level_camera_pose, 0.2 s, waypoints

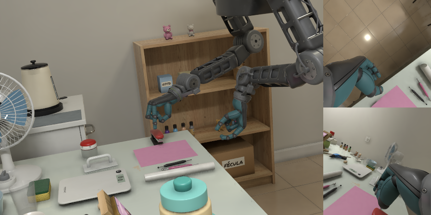R -76 457 1388, -31 88 -36, -83 -44 -34, 0, tips 21 45 80, 17 48 125, 6 44 74, -10 40 66. L 161 500 1367, -88 46 -14, -46 -89 -7, 25, tips 15 -27 124, 24 -67 125, 7 -67 125, -10 -40 66. Base. Camera 583, -3 27 96, 99 11 0
R481614597469588464417456466000t500500500i500500500m500500500r500500500 L540625592412546486454411493025t500500500i500500500m500500500r500500500 B500500500

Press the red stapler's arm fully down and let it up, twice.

R484614605454582466421445474000i499500500r500500501 Lt500499500i500501500m500501500 B501500499
